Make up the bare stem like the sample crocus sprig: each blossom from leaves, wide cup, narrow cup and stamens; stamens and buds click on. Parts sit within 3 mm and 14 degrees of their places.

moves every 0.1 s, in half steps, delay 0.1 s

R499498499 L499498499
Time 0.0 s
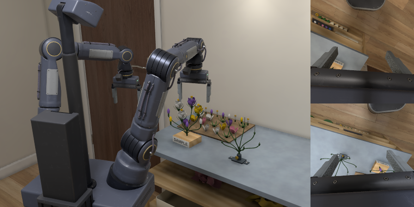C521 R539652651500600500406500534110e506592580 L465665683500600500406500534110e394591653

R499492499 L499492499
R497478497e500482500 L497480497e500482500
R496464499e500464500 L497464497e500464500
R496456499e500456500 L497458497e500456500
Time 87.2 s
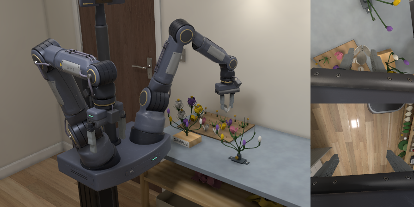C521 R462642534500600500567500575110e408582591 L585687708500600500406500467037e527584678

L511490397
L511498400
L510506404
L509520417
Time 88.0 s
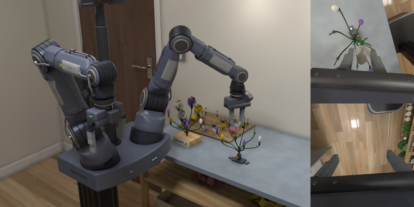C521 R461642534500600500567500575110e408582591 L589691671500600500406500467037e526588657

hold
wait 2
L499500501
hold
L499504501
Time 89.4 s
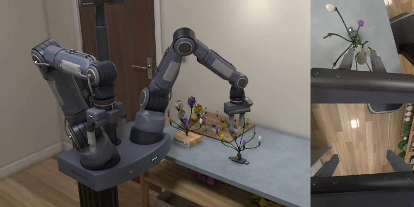C521 R461642534500600500567500575110e408582591 L589697672500600500406500467037e530590656

L499510501
L499510501
L499510501
L499508501
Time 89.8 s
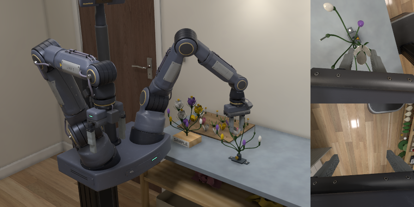C521 R461642534500600500567500575110e408582591 L589700672500600500405500467037e531590656

hold
hold
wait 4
L500500503
hold
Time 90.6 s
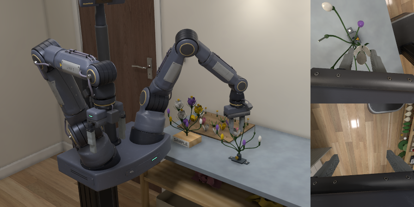C521 R461642534500600500567500575110e408582591 L589701672500600500406500467037e532591656

hold
L499498501500500500516
hold
hold
L499500501
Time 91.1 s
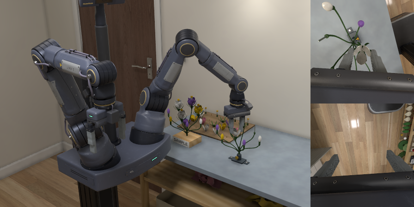C521 R461642534500600500567500575110e408582591 L589701672500600500406500467046e532591656

L499498501
L499484501
L499468504500502500500
L494454524500506500500
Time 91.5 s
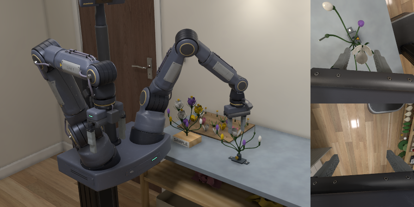C521 R462642534500600500567500575110e408582591 L589700672500600500405500467053e531590656

L490450550500512500500
L486470579500516500500
L483500597500518500500
L483520603500518500500
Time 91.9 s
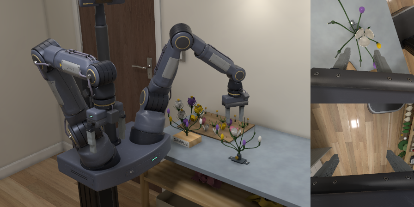C521 R461642534500600500567500575110e408582591 L587691682500600500403500475053e527586665

L483530603500516500500
L483536600500516500500
L482540602500518500500
L483542597501516499500
